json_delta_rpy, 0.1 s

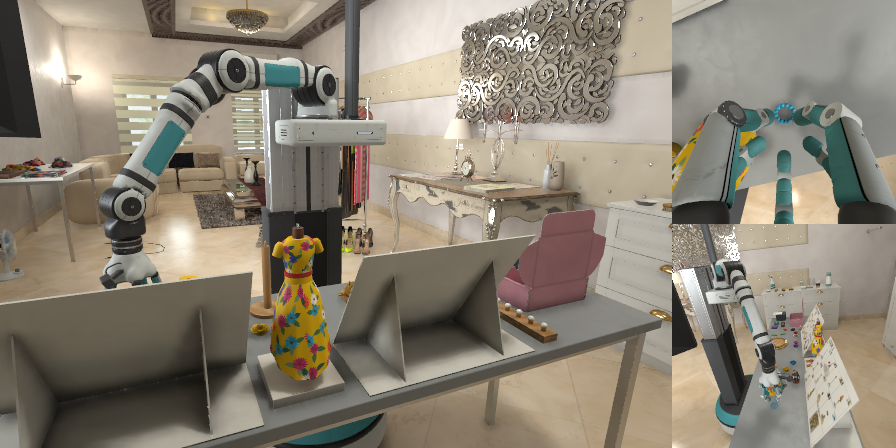R 397 -550 81, 1 -1 -100, -95 -31 0, 46, tips 0 -31 147, 29 -9 146, 19 25 147, -18 25 147, -29 -9 146. Base. Camera 1306 -432 493, -90 37 -24, 38 93 1

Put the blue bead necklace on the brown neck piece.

{"arm": {"position": {"x": 0.1, "y": -0.2, "z": -0.9}, "rotation": {"roll": 0.4, "pitch": -0.1, "yaw": -0.3}}}
